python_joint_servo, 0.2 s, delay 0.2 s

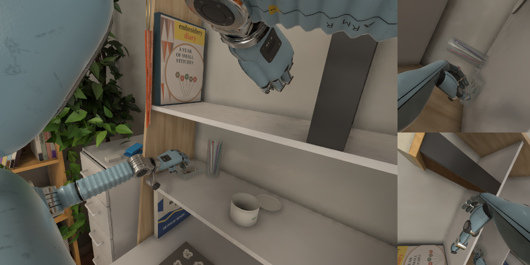R joints 116 64 -56 124 -114 85 7, 461 10 523, 51 86 6, 79 -45 -42, 108, tips 16 23 126, 25 155 127, 7 155 127, -11 156 122, -28 156 103. L joints 14 49 -6 97 20 -33 10, 627 389 46, 44 31 -84, -90 19 -39, 24, tips 16 -67 127, 25 -108 127, 8 -108 127, -11 -107 123, -28 -110 107. Torso joints 587. Camera 68 -189 478, 73 62 -29, 66 -75 6
right.servo_j([2.028, 1.115, -0.970, 2.161, -1.997, 1.482, 0.115])
right.gripper.move(0.108)
right.move_thumb(0.016, 0.023, 0.126)
right.move_index(0.025, 0.155, 0.127)
right.move_middle(0.007, 0.155, 0.127)
right.move_ring(-0.011, 0.156, 0.122)
right.move_little(-0.028, 0.156, 0.103)
left.servo_j([0.253, 0.857, -0.105, 1.686, 0.344, -0.583, 0.169])
left.gripper.move(0.024)
left.move_thumb(0.016, -0.067, 0.127)
left.move_index(0.025, -0.108, 0.127)
left.move_middle(0.008, -0.108, 0.127)
left.move_ring(-0.011, -0.107, 0.123)
left.move_little(-0.028, -0.110, 0.107)
torso.move(0.587)

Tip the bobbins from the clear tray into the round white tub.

left.servo_j([0.253, 0.874, -0.115, 1.668, 0.396, -0.566, 0.169])
left.gripper.move(0.021)
left.move_thumb(0.016, -0.070, 0.128)
left.move_middle(0.006, -0.109, 0.127)
left.move_ring(-0.011, -0.109, 0.122)
left.move_little(-0.027, -0.112, 0.106)
